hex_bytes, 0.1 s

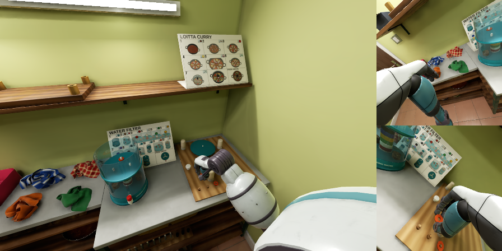R 80 637 520, 7 99 9, -46 -4 88, 20, tips 22 37 153, 34 77 155, 9 77 154. L -589 475 132, 0 100 0, 55 0 -84, 119, tips 21 13 152, 30 -130 154, 6 -130 154. Base. Head -33 31. Camera 762, 0 52 86, 100 0 0

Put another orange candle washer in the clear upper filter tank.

8D488A6F180A80B81FF51800800800800800800800800800800800800800800800000800800800800800800800800800800800800800800
